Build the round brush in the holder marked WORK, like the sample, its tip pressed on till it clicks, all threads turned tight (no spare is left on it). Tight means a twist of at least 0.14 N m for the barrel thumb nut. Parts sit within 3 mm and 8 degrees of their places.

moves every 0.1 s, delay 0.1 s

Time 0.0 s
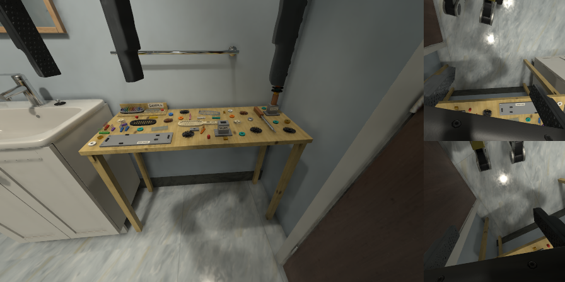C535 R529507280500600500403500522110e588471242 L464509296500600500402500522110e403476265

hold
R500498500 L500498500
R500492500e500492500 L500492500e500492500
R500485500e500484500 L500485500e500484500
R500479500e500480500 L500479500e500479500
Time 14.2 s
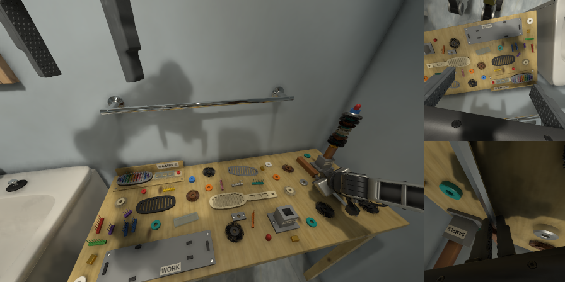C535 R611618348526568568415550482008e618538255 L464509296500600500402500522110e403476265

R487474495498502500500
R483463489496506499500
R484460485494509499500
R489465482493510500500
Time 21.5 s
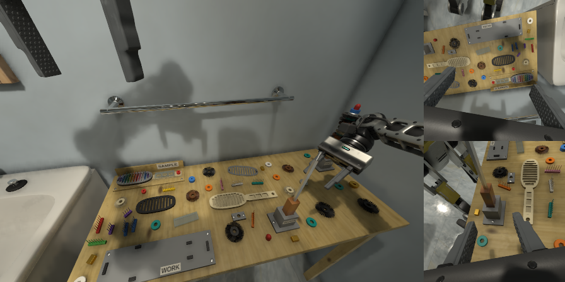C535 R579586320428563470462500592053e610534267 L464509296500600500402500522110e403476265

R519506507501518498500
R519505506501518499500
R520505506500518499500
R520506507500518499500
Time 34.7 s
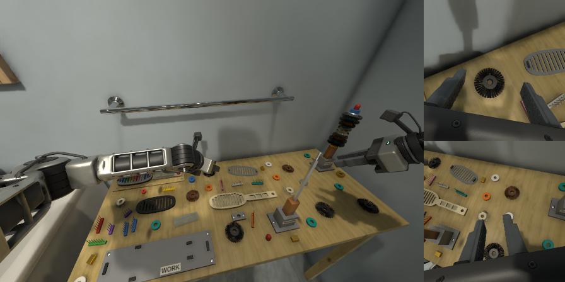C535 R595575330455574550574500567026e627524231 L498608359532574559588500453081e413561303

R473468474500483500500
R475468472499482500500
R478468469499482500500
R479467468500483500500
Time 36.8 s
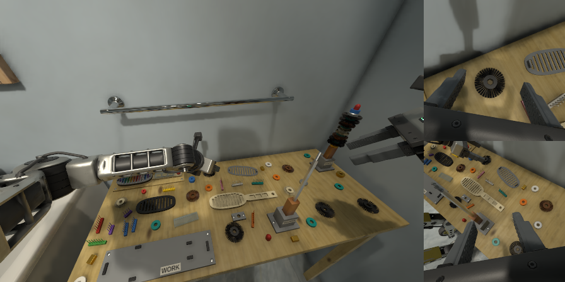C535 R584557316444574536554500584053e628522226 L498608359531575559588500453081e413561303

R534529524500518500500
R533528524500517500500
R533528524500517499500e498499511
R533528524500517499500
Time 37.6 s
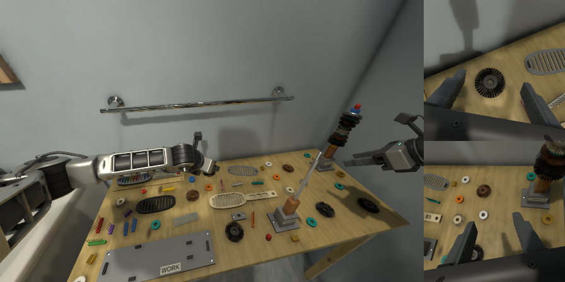C535 R617584339472575560591501542053e626526237 L498607359531575559588501453081e413561303

R533529523500517500500
R533529523501517499500
R532529523501517499500
R528530521500515500500
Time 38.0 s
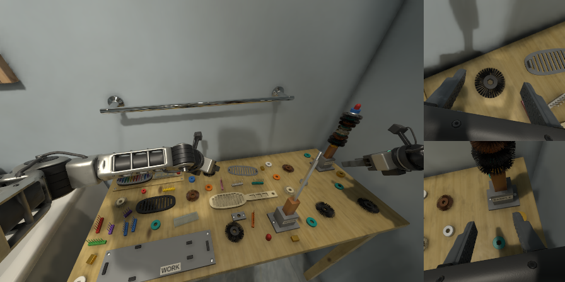C535 R632597349488574566599500517053e622532248 L498607359531575559588501453081e413561303

R519527514500510500500
R510521507500505500500
R503511503500502500500
hold
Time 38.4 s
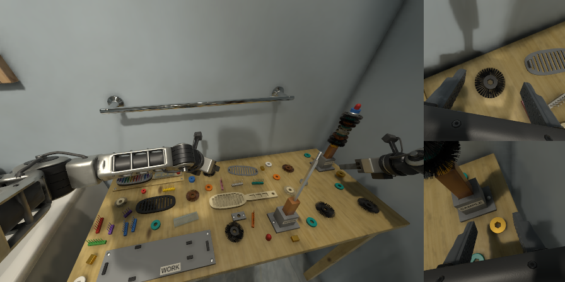C535 R639607353497574567600500505053e619538254 L498608359531575559588501453081e413561303

hold
hold
R500506503500500500486
R499512505
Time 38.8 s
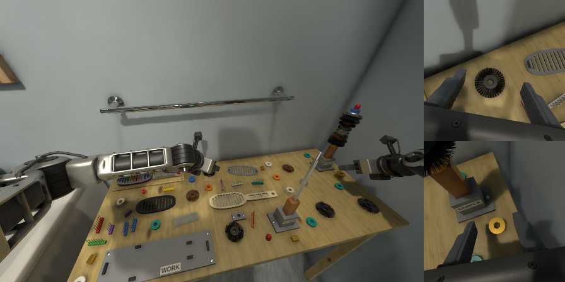C535 R639608354497574567600500504048e618539255 L498608359531575559588500453081e413561303

R498519507
R499522507
R499520504
R500513501
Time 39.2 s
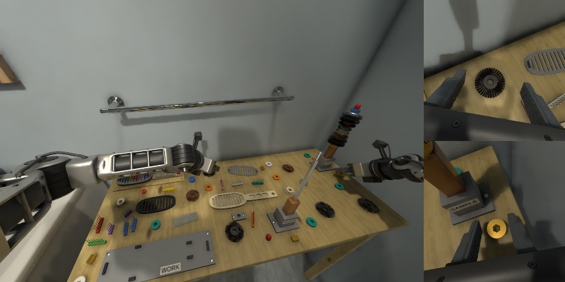C535 R638616357497575567600500504039e614547259 L498608359531575559588500453081e413561303

R500506500
R500502500
hold
hold
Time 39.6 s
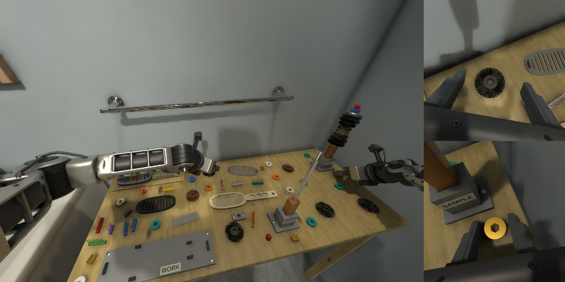C535 R639619357497574567600500504039e614548260 L498608359531575559588500453081e413561303

R500500499500501500487
hold
R500500500
hold
R500500500500500500496
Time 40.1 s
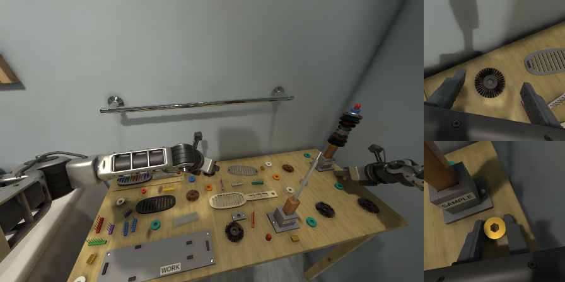C535 R639619357498574567600500503029e614548260 L498608359531575559588500453081e413561303

hold
R500498500
R500491500
R499481500500499500500
R494469496500496500500
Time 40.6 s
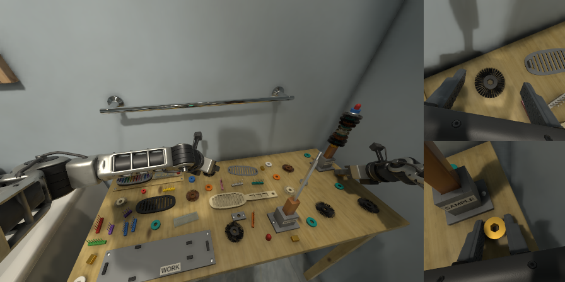C535 R639616357498574567600500503029e615546259 L498608359531575559588500453081e413561303

R488462490500493500500
R480462483500489500500e517470475
R473466478500485500500e515474472 Le501500500
R469469475500483501500
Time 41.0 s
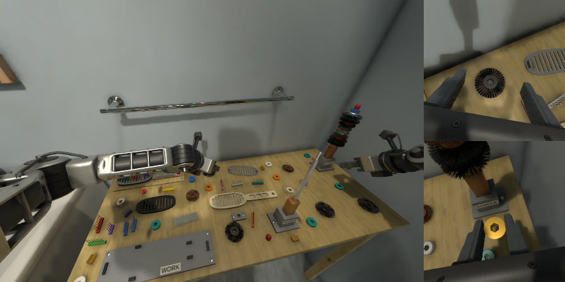C535 R630599350487574566598499519029e622532248 L498608359531575559588500453081e413561303

R468471474500483501500
R468471474500482500500
R467470474499482500500
R467470474499482500500
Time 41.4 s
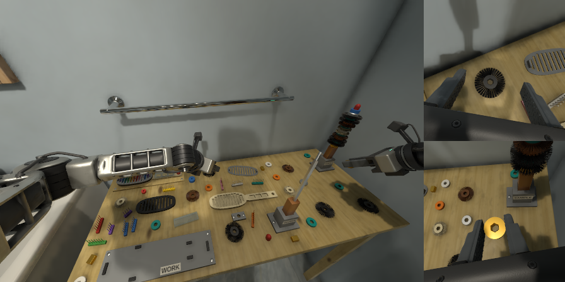C535 R618587340473574561591500541029e626528238 L498608359531575559588500453081e413561303

R468470474500482500500
R468471474500482500500
R468470474500482501500
R468470474500482501500
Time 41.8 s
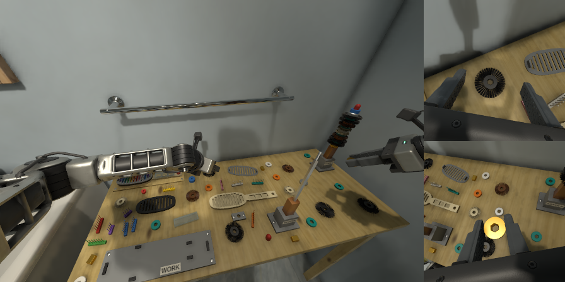C535 R603574329458574552577500564029e628526229 L498608359531575559588500453081e413561303

R468470474500482500500
R468470474500482500500
R468470473499482500500e499491497
R469471473499482500500
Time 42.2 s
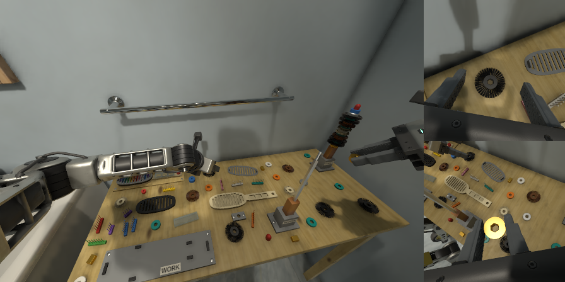C535 R588559315444575537555500584029e628523224 L498608359531575559588500453081e413561303

R468471474500483501500
R467471477500484501500
R468472480500485500500
R473478489500490500500
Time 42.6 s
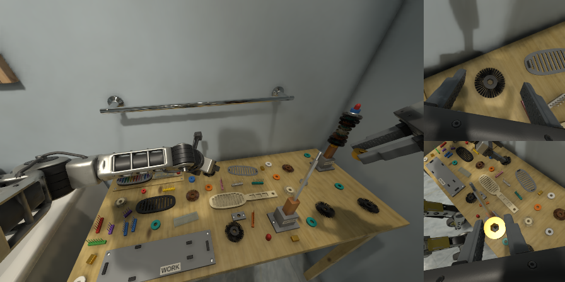C535 R573546305437574522533499595029e627520225 L498607359531575559588500453081e413561303

R481487497
R490494501499499501500
hold
R500500500500500500500
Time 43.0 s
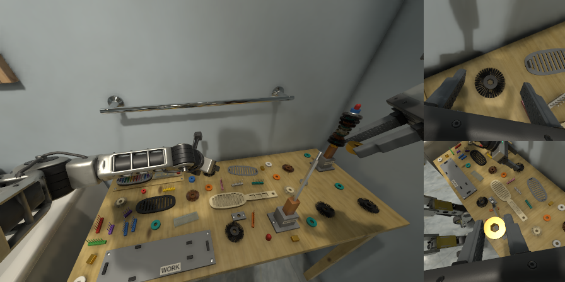C535 R568542305436574519529501596029e627518228 L498607359531575559588500453081e413561303

hold
R498500501 L500501500500500500486
R487499504500499500500 L501506504
R476499507 L502512507
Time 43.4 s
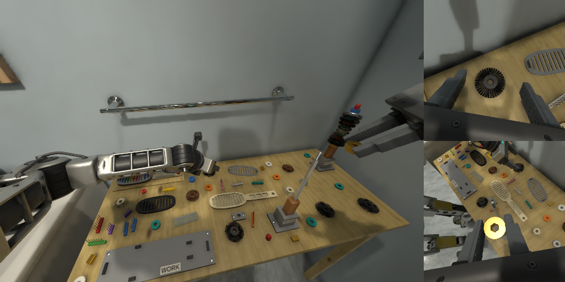C535 R567543305436574519529500596029e626518228 L498608359531575559588501453067e413561303

R473500508500499500500e494489516 L503518509
R476501507 L503522509
R486506505501499500500 L502520505
R496513502 L500514501
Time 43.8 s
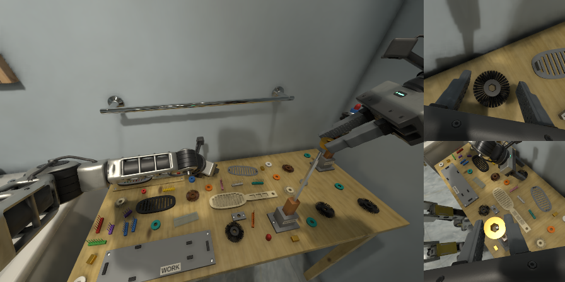C535 R556544308436575518527500596029e624514235 L499617363531575559588501453067e417565303

R500517500 L500507500
R501519499 L500501500501500500487
R501521500 L500500500
R501523500
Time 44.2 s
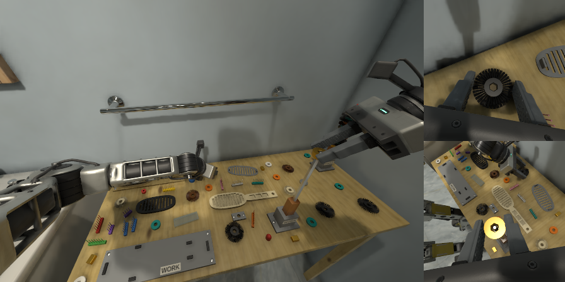C535 R556551308436574518527500596029e625516235 L499619363531574560588501453056e417566302

R500532500
R500543500e502511501 L500499500
R500549500e501511503 L500490500
R500549500e501513504 L501479499
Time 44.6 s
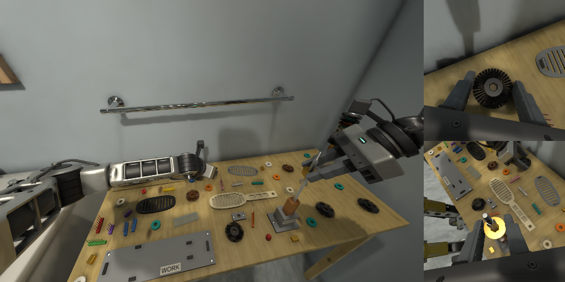C535 R556570308435574518527500596029e626522235 L499617363531574560588501453056e416565302

R501545500e500513506 L505468494500502500500
R501540500e499511507 L510461487499504500500
R500529500 L516460479499506500500
R500518500 L521463472500508500500
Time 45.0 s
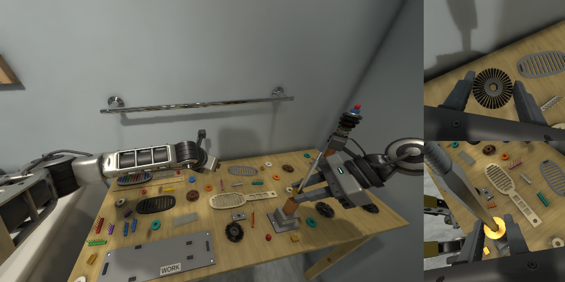C535 R556587308435574518527500596029e626527238 L503601357534575557586500448056e415559305

R500508500 L524466468500509500500e507487508
R500502500500500500513 L525468467500509500500e510488509
L525468467500509500500e513488510
R502499500500500500510 L525468467500509500500
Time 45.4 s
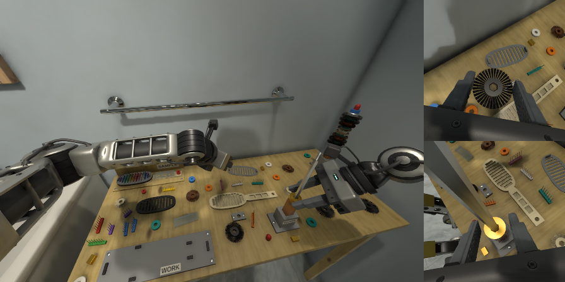C535 R556589308436574518527500596042e626528238 L514586342542574552578501437056e419554308

R509497498 L525467467500509500500
R518495495 L525467467499509500500
R529495493 L525468466499510500500
R535498492 L525468466500510500500
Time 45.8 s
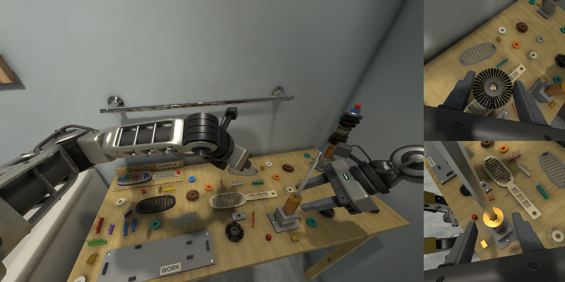C535 R562588307436574518527500596052e627528235 L523573329548575547569500428056e426549312

R533510495499499500500 L525468467500509500500
R529523500500498500500 L525467467500509500500
R526534503500497500500e498506508 L525468467500509500500
R522539503500497500500 L525468467500509500500
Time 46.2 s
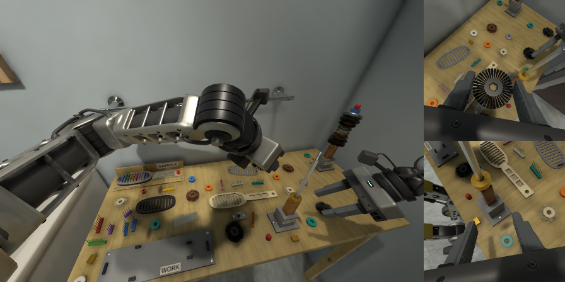C535 R576594305435574517525500597052e628531229 L534559314554574539558501419056e438542316

R515534503 L525468471499509500500
R507525501 L525470477499508500500
R502512501500500499500 L522478488500505499500
R500503500 L518486498
